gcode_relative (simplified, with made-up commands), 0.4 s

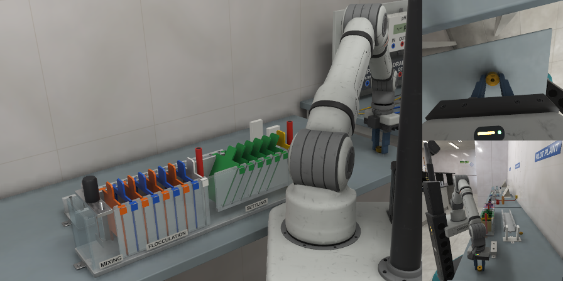R -177 -598 815, 0 0 -100, -56 83 0, 29. Base. Camera 138 931 1422, 14 -93 -35, -99 -13 -7

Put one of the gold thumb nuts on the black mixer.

G91 G1 X29.6 Y20.1 Z48.5 A0.1 B-0.1 C1.2 S0.2
